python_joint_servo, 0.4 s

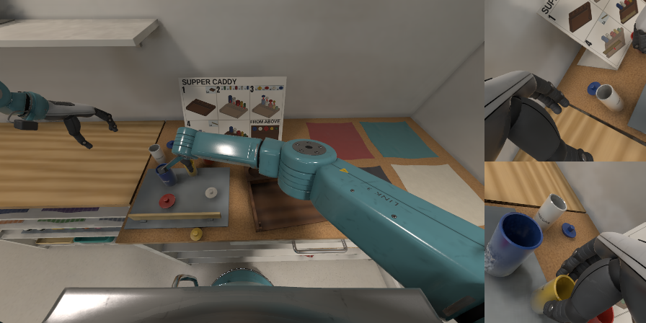R joints 76 -18 -91 53 42 -56 51, 511 206 868, 0 0 -100, 84 53 0, 33, tips 15 20 125, 21 67 126, 4 69 125. L joints 64 75 -51 88 93 -61 -18, 523 451 1002, 0 -1 -100, -91 42 0, 70, tips 15 -4 125, 21 -90 126, 4 -89 125. Torso joints 308. Base. Head 0 52. Camera 143 0 1356, 62 0 -79, 0 -100 0
right.servo_j([1.327, -0.322, -1.585, 0.925, 0.734, -0.983, 0.887])
right.gripper.move(0.033)
right.move_thumb(0.015, 0.020, 0.125)
right.move_index(0.021, 0.067, 0.126)
right.move_middle(0.004, 0.069, 0.125)
left.servo_j([1.122, 1.313, -0.889, 1.534, 1.617, -1.067, -0.308])
left.gripper.move(0.070)
left.move_thumb(0.015, -0.004, 0.125)
left.move_index(0.021, -0.090, 0.126)
left.move_middle(0.004, -0.089, 0.125)
torso.move(0.308)
base.move(0.000, 0.000, 0.000)
head.move(0.002, 0.907)

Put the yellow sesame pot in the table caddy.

right.gripper.move(0.016)
right.move_thumb(0.016, 0.032, 0.122)
right.move_index(0.021, 0.064, 0.124)
right.move_middle(0.004, 0.064, 0.124)
left.gripper.move(0.071)
head.move(0.000, 0.907)
